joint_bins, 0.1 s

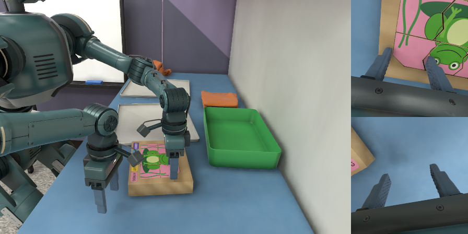R joints 86 62 -104 124 -102 76 64, 360 -241 54, 0 0 -100, 0 -100 0, 69. L joints 72 -9 -78 56 67 -91 -103, 496 -95 55, 0 0 -100, -25 97 -1, 60. Torso joints 317. Base. Camera 585 -706 498, -13 90 -42, 99 15 3

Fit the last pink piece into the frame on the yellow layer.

128 128 128 128 128 128 128 160 130 129 129 130 129 125 128 139 128 128 128 128
